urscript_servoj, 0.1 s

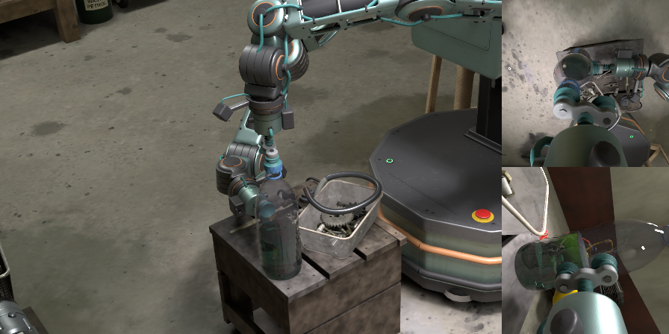R joints 61 11 65 38 -44 -45 4, 649 26 398, 17 99 0, 0 0 100, 0. L joints 111 -7 51 53 68 -41 127, 644 43 553, 1 0 -100, -39 -92 0, 0. Torso joints 248. Camera 1334 1144 1353, -43 -73 -53, -83 55 -9
servoj([1.0564, 0.1874, 1.1404, 0.6702, -0.7682, -0.7871, 0.0667]) # right
rq_move(255) # right
servoj([1.9336, -0.1144, 0.8914, 0.9232, 1.1845, -0.7077, 2.2198]) # left
rq_move(255) # left
set_torso([0.248])

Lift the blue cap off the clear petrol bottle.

servoj([1.0604, 0.1899, 1.1336, 0.6776, -0.7665, -0.7763, 0.0659]) # right
servoj([1.9145, -0.1063, 0.9165, 0.8856, 1.2024, -0.7194, 2.2901]) # left
